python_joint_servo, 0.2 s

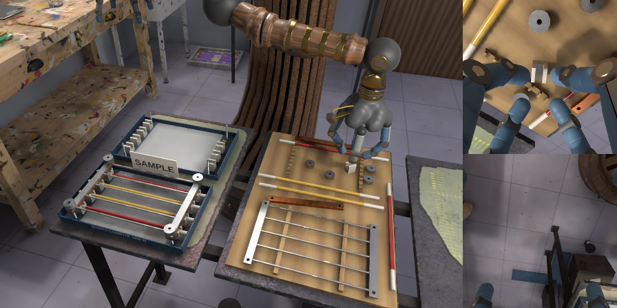R joints 84 65 -101 133 64 -100 -41, 462 -353 237, 0 0 -100, 0 100 0, 195, tips 0 -110 179, 109 0 179, 0 109 179, -109 0 179. L joints -2 58 109 111 -53 -86 4, 304 650 83, 0 0 -100, 51 -86 0, 40, tips 0 30 179, 30 0 178, 0 -30 179, -30 0 179. Torso joints 490. Camera 1049 1027 730, -48 -59 -65, -77 63 -1
right.servo_j([1.472, 1.128, -1.759, 2.319, 1.120, -1.739, -0.720])
right.gripper.move(0.195)
right.move_thumb(0.000, -0.110, 0.179)
right.move_index(0.109, 0.000, 0.179)
right.move_middle(0.000, 0.109, 0.179)
right.move_ring(-0.109, 0.000, 0.179)
left.servo_j([-0.032, 1.010, 1.907, 1.943, -0.927, -1.504, 0.073])
left.gripper.move(0.040)
left.move_thumb(0.000, 0.030, 0.179)
left.move_index(0.030, 0.000, 0.178)
left.move_middle(0.000, -0.030, 0.179)
left.move_ring(-0.030, 0.000, 0.179)
torso.move(0.490)

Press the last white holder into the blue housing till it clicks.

left.servo_j([-0.036, 1.010, 1.908, 1.945, -0.925, -1.502, 0.072])
left.gripper.move(0.041)
